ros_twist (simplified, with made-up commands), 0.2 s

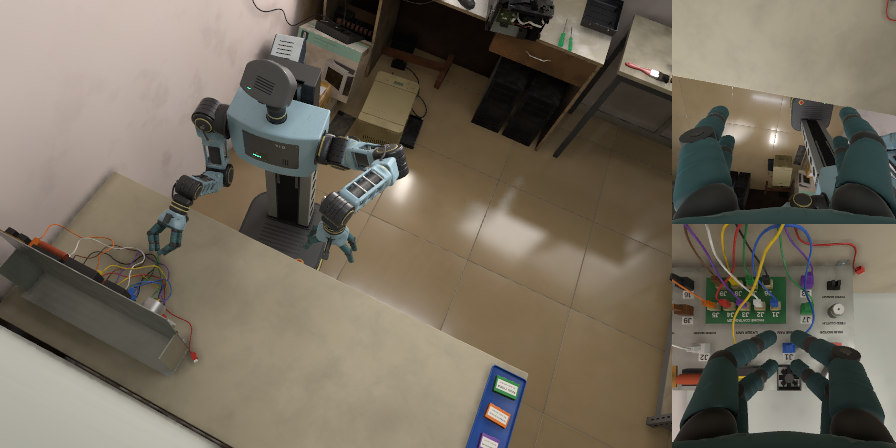R 529 -237 231, 88 -16 -45, 18 98 0, 13, tips 19 -15 131, 19 14 131, -19 15 131, -19 -15 131. L 454 300 460, 0 0 -100, 0 -100 0, 112, tips 19 66 131, 19 -66 131, -19 -66 131, -19 66 131. Base. Camera 1040 372 1730, -46 -5 -89, -27 96 8

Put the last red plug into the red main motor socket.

right_twist: {linear: {x: 0.029, y: 0.251, z: -0.093}, angular: {x: 0.02, y: 0.12, z: 0.00}}
right_gripper: {position: 0.005}
right_thumb: {thumb_x: 0.000, thumb_y: 0.014, thumb_z: 0.000}
right_index: {index_x: 0.000, index_y: -0.017, index_z: 0.000}
right_middle: {middle_x: 0.000, middle_y: -0.014, middle_z: 0.000}
right_ring: {ring_x: 0.000, ring_y: 0.018, ring_z: 0.000}
left_twist: {linear: {x: 0.000, y: 0.000, z: 0.000}, angular: {x: 0.00, y: 0.00, z: 0.00}}
left_gripper: {position: 0.112}
left_thumb: {thumb_x: 0.000, thumb_y: 0.000, thumb_z: 0.000}
left_index: {index_x: 0.000, index_y: 0.000, index_z: 0.000}
left_middle: {middle_x: 0.000, middle_y: 0.000, middle_z: 0.000}
left_ring: {ring_x: 0.000, ring_y: 0.000, ring_z: 0.000}
cmd_vel: {linear: {x: 0.000, y: 0.000}, angular: {z: 0.00}}
